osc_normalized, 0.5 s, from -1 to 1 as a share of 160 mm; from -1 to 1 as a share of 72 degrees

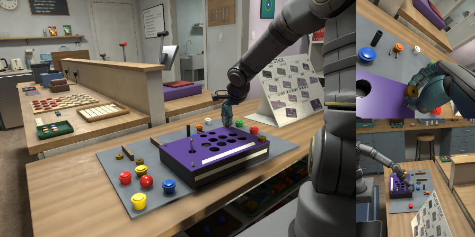R 501 -143 77, -1 1 -100, 88 -48 -1, 18, tips 12 24 104, 20 54 105, 6 55 104. Base. Camera -64 377 358, 83 -47 -31, -51 -86 -6

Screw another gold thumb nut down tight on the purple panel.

[-0.006, -0.007, 0.009, 0.003, -0.004, -0.660, 0.91, 0.000, 0.000, 0.000, 0.000, 0.000, 0.000, 0.000, 0.000, 0.000, 0.000, 0.000, 0.000]
